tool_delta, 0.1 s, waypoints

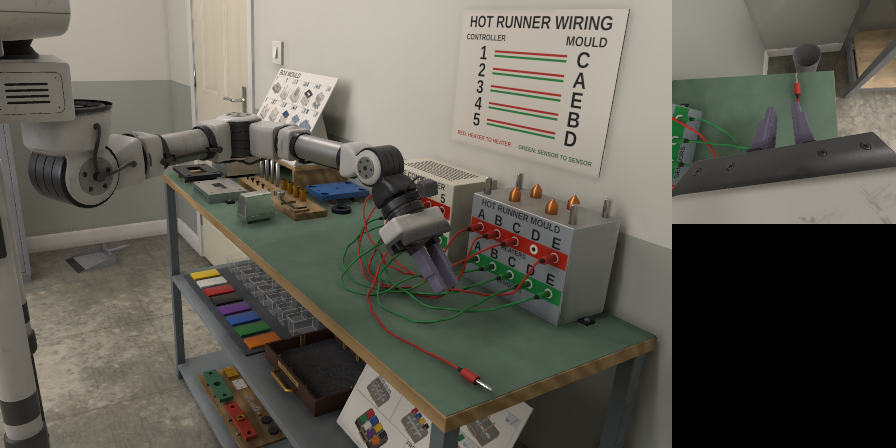R 184 380 844, 47 72 -52, -75 0 -66, 21. Base. Camera 505, 1 32 95, 100 -3 0

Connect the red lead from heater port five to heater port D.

R483521568492500508500 B500500500
